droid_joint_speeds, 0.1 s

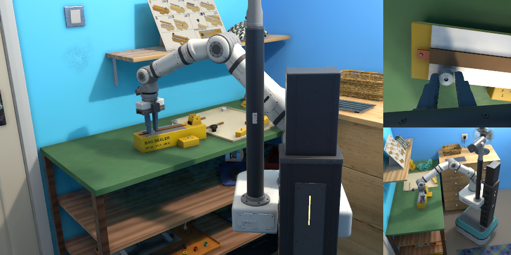R joints -64 41 73 0 66 -167, 337 580 93, 0 0 -100, 78 -62 0, 23. Torso joints 388. Base. Camera -1305 112 624, 94 17 -30, 17 -98 -5

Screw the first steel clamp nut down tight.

[0.00, 0.00, 0.01, -0.02, -0.02, -0.08, 1.00, 0.000, 0.000, 0.000, 0.00]
